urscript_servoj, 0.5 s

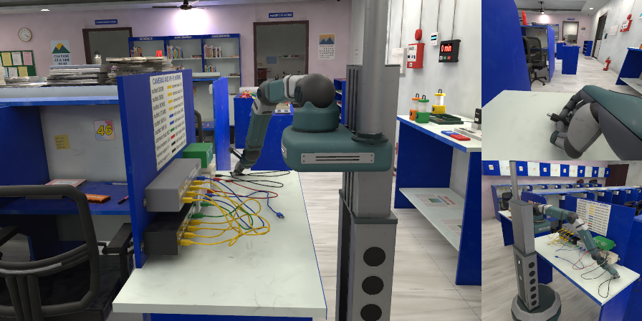R joints 68 87 59 -18 53, 373 -679 4, 60 -20 -78, -30 -95 1, 2, tips 18 34 106, 18 57 108, 6 43 68. Torso joints 768. Base. Camera 189 1177 546, 8 -97 -24, -100 -7 -3
servoj([1.1865, 1.5251, 1.0293, -0.3211, 0.9205])
rq_move(251)
set_thumb([0.018, 0.034, 0.106])
set_index([0.018, 0.057, 0.108])
set_middle([0.006, 0.043, 0.068])
set_torso([0.768])
set_base([0.000, 0.000, 0.0000])

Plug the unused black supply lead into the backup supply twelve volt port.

servoj([1.1861, 1.5269, 1.0265, -0.3210, 0.9212])
rq_move(255)
set_thumb([0.018, 0.035, 0.105])
set_index([0.019, 0.055, 0.107])
set_middle([0.006, 0.044, 0.069])
set_base([0.000, 0.000, -0.0001])
